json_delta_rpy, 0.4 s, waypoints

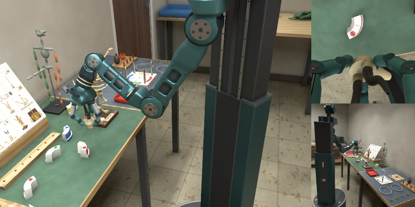R 345 -347 951, -5 0 -100, -98 19 5, 40, tips 0 -28 152, 24 14 152, -25 15 152. Base. Camera 753 608 1592, -53 -68 -50, -77 63 -4

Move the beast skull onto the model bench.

{"arm": {"position": {"x": 9.9, "y": 43.6, "z": -90.0}, "rotation": {"roll": 0.6, "pitch": 0.4, "yaw": 10.6}, "grip": 0.18, "thumb": {"thumb_x": 0.0, "thumb_y": 13.7, "thumb_z": -4.9}, "index": {"index_x": -15.8, "index_y": -8.9, "index_z": -6.9}, "middle": {"middle_x": 16.7, "middle_y": -9.8, "middle_z": -7.7}}}
